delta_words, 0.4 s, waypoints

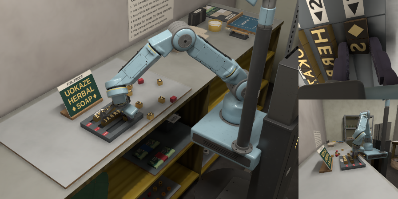R -113 1008 1327, 10 93 35, 78 15 -61, 28. Camera 1064, 0 57 82, 100 0 0

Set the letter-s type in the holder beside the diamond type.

R up 2 tipaway 0 open 15
